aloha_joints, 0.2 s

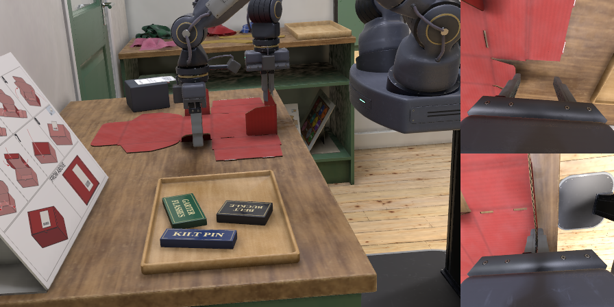R joints -14 42 9 113 -41 40 -33, 396 -67 53, 1 0 -100, -100 0 -1, 2. L joints -3 53 -9 74 -16 53 8, 580 228 46, 0 1 -100, 0 100 1, 69. Torso joints 489. Base. Camera 541 1457 407, -2 -95 -31, -100 4 -6
[-0.058, 0.924, -0.165, 1.299, -0.285, 0.925, 0.135, 0.63, -0.249, 0.738, 0.160, 1.972, -0.716, 0.701, -0.580, 0.02, 0.489, 0.000, 0.000, 0.000]

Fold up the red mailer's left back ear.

[-0.101, 0.903, -0.158, 1.296, -0.276, 0.967, 0.162, 0.64, -0.250, 0.755, 0.156, 1.968, -0.720, 0.695, -0.580, 0.00, 0.489, 0.000, 0.000, 0.000]
